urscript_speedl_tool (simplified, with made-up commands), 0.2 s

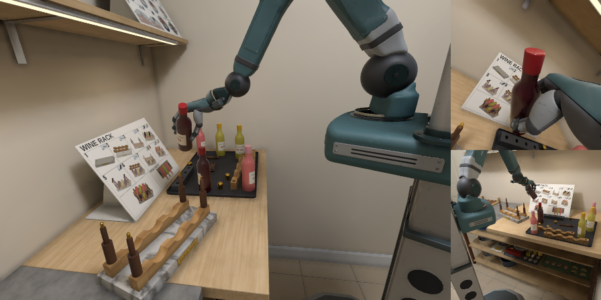R -144 194 722, -36 93 0, -87 -34 37, 43, tips 16 18 124, 21 75 125, 4 76 125. Base. Camera 462, -1 34 94, 100 4 0

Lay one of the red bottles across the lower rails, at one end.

speedl(in_tool([0.126, -0.036, 0.058, -0.12, -0.19, -0.68]), a=5)
rq_move(181)
set_thumb([-0.002, 0.014, -0.003])
set_index([-0.001, -0.010, -0.006])
set_middle([0.000, 0.000, 0.000])
set_base([0.000, 0.000, 0.00])
